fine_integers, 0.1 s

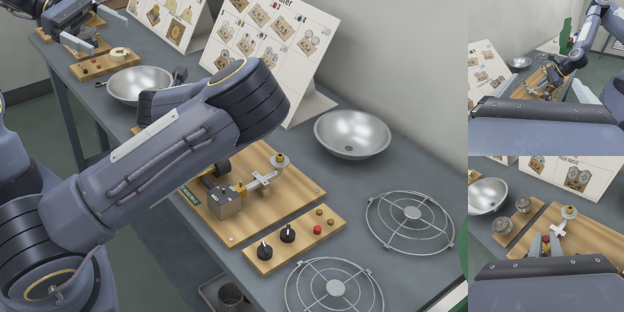R 479 105 98, 58 48 -66, 64 -77 0, 15. L 367 237 296, 48 -84 -26, -87 -48 -7, 110. Base. Camera 39 -691 765, 44 62 -65, 81 -58 -1
47876,10453,9796,-24754,-8947,-11257,1460,36693,23739,29578,17992,-11215,14363,11000,0,0,0

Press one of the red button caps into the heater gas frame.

47810,10735,8138,-24721,-9061,-11200,0,36670,23744,29589,17982,-11229,14373,11000,11,-4,-2
